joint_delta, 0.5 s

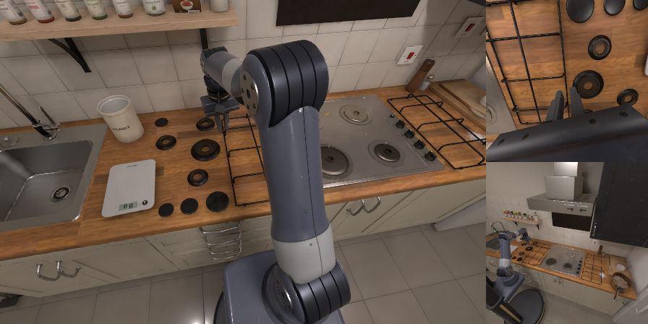R joints -13 38 67 0 75 1, 567 116 176, 0 0 -100, -21 98 0, 15. Torso joints 566. Base. Head -10 52. Camera 15 141 675, 61 -11 -79, -17 -99 0

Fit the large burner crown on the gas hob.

R442653400501444502485 B500500500
